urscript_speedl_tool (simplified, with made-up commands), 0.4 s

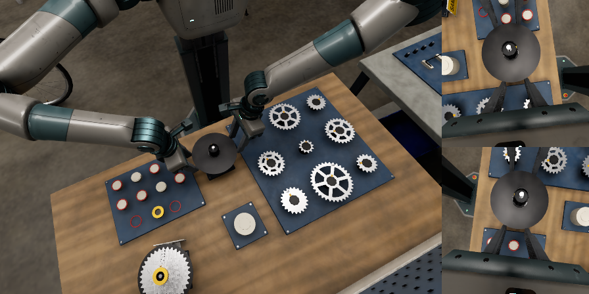R -144 704 279, 22 97 10, 41 0 -91, 50. L 12 707 352, -22 97 -11, -43 0 90, 50. Base. Camera 799, -5 90 43, 100 6 0

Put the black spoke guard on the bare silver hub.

right: speedl(in_tool([-0.003, 0.000, 0.004, 0.00, 0.00, 0.00]), a=5)
right: rq_move(155)
left: speedl(in_tool([-0.002, 0.000, 0.005, 0.00, 0.00, 0.00]), a=5)
left: rq_move(155)
set_base([0.000, 0.000, 0.000])
